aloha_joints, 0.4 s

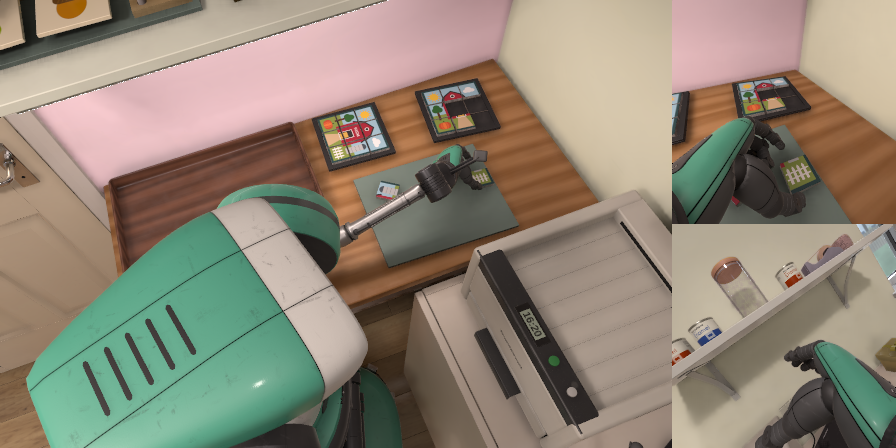R joints 13 9 3 134 26 -52 66, 518 -148 378, 60 78 -15, 79 -56 26, 96, tips 15 -12 123, 21 106 124, 4 106 125, -13 107 122, -28 104 102. L joints -6 12 26 112 -14 -67 90, 428 531 49, 62 6 -79, 10 -100 0, 41, tips 15 -9 125, 15 -86 125, 7 -43 74, -10 -40 66, -21 -39 59. Torso joints 325. Base. Camera 152 -181 1096, -4 50 -87, 100 -4 -7
[-0.098, 0.217, 0.462, 1.950, -0.248, -1.168, 1.571, 0.42, 0.015, -0.009, 0.125, 0.015, -0.086, 0.125, 0.007, -0.043, 0.074, -0.010, -0.040, 0.066, -0.021, -0.039, 0.059, 0.223, 0.154, 0.046, 2.341, 0.459, -0.910, 1.146, 1.00, 0.015, -0.012, 0.123, 0.021, 0.106, 0.124, 0.004, 0.106, 0.125, -0.013, 0.107, 0.122, -0.028, 0.104, 0.102, 0.325, 0.000, 0.000, 0.000]

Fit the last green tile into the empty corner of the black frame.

[-0.071, 0.230, 0.410, 1.916, -0.330, -1.214, 1.684, 0.43, 0.015, -0.009, 0.125, 0.015, -0.086, 0.125, 0.007, -0.043, 0.074, -0.010, -0.040, 0.065, -0.021, -0.039, 0.059, 0.224, 0.154, 0.046, 2.342, 0.459, -0.910, 1.146, 1.00, 0.015, -0.012, 0.123, 0.021, 0.106, 0.124, 0.004, 0.106, 0.125, -0.013, 0.107, 0.122, -0.028, 0.104, 0.102, 0.325, 0.000, 0.000, 0.000]
